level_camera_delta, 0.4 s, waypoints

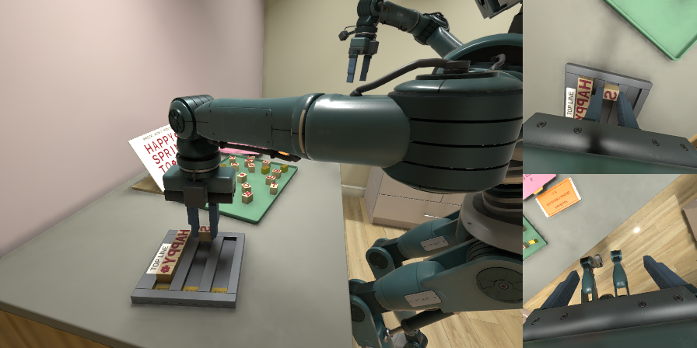R 335 61 919, 0 100 0, 64 0 77, 110. L -96 294 368, 0 100 0, 100 0 -3, 23. Base. Camera 338, 1 43 90, 100 -3 0

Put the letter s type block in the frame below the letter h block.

L499510502500501500489 B500500500
